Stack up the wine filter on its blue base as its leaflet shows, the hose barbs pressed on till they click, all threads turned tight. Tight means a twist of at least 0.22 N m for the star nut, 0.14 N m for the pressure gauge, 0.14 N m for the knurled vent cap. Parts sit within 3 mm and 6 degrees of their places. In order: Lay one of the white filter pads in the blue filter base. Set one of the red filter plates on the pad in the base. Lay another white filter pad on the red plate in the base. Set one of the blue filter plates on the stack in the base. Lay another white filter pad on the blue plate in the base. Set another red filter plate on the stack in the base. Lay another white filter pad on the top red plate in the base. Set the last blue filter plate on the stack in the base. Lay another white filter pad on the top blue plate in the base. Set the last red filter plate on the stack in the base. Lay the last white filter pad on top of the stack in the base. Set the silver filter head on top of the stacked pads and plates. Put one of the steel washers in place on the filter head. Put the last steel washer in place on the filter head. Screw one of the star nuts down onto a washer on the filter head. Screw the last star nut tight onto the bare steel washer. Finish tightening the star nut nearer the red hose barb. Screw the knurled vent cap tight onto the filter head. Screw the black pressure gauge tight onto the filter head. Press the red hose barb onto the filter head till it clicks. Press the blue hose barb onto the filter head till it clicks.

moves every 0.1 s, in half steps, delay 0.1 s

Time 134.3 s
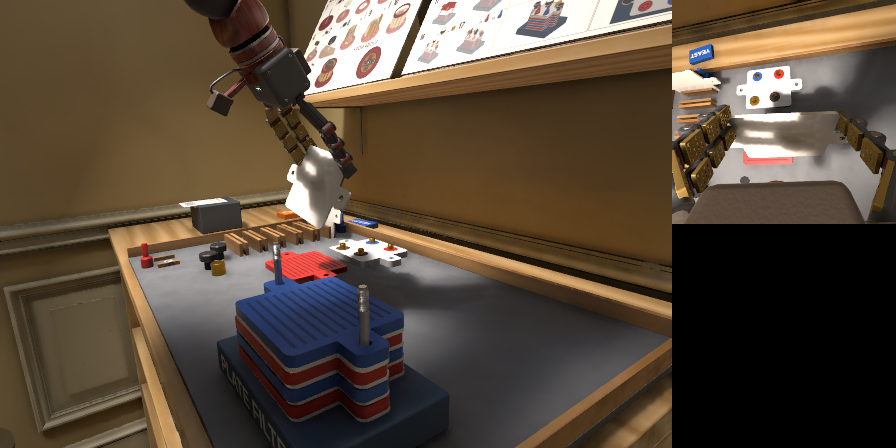C513 R499511405540581542552518417119e449356350

R527494379476496527500
R528496381475496528500e540484437
R528500384473496530500e539494444
R528500375468494533500
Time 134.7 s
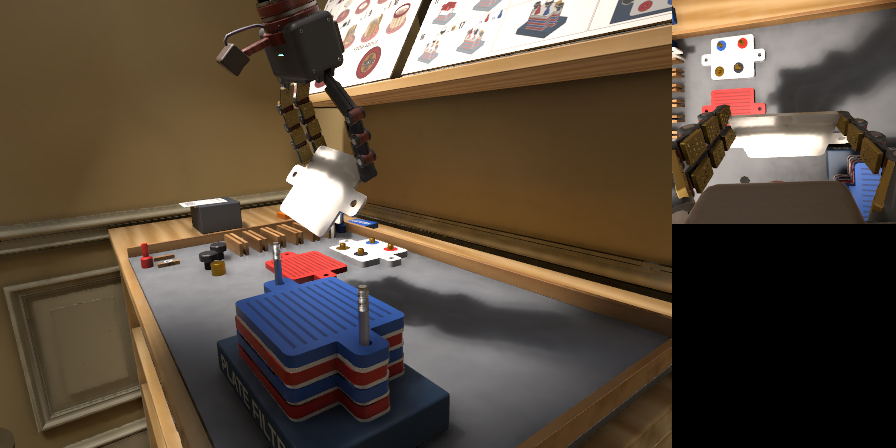C513 R503511382522592532552516416119e457350336

R535496349460494539500e569494449
R537510319450492547500
R544516296439492553500e588530439
R544524275427492558500e582554450
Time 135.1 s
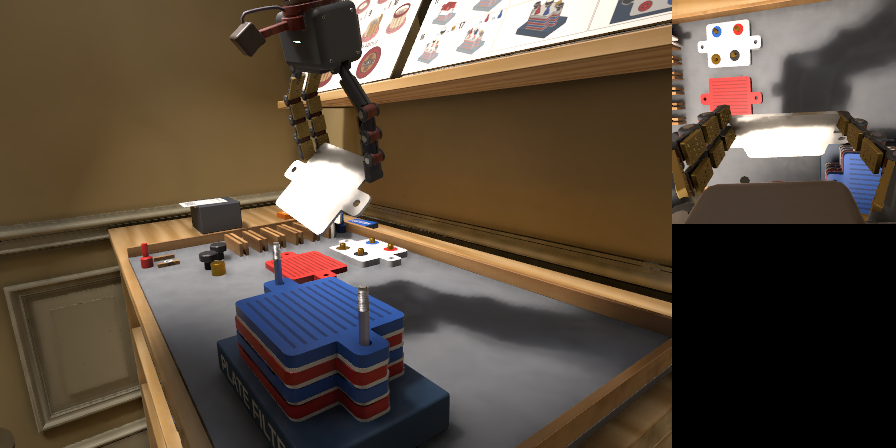C513 R505509379513594532554520418119e460349333

R545528268417494560500e581574460
R544532275410494556500e584592481
R539536308408492552500e583606512
R528536375416490541500e568612547
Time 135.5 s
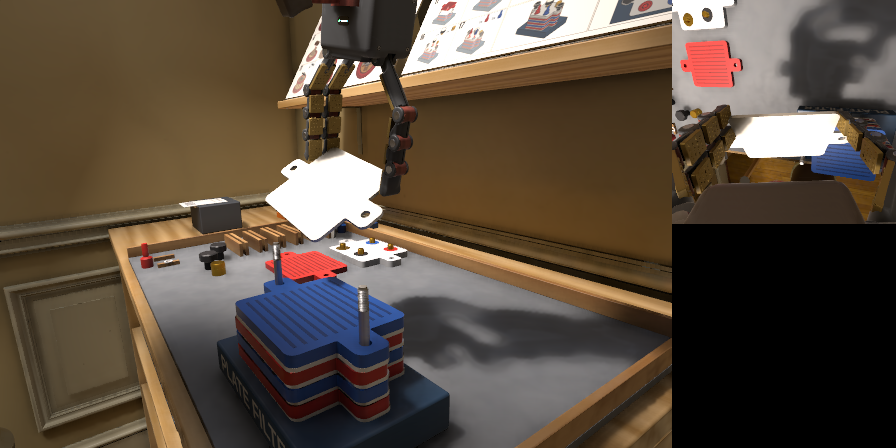C513 R508512359485597518552523418119e473352325

R510530447427486528500e539606583
R501524477429478520500e521600596
R500530479431474511500e513596597
R506532481e500582599
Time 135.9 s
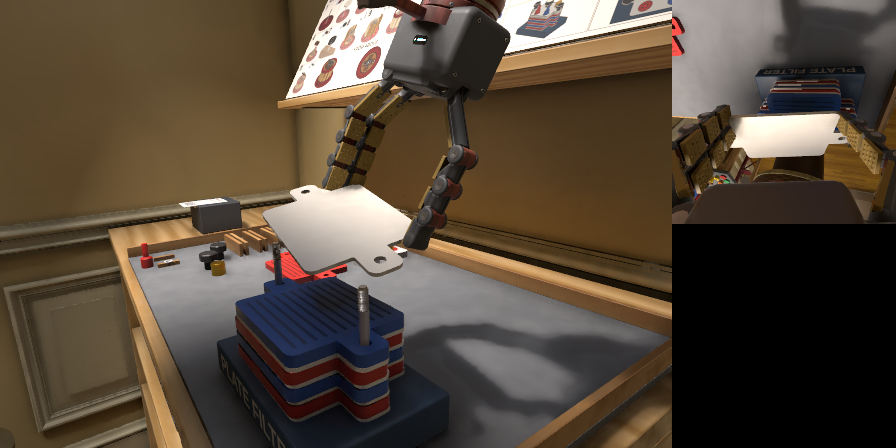C513 R510520343458591505542524413119e491364323

R509520481e485568596
Re480552595
Re476548594
Re470542588
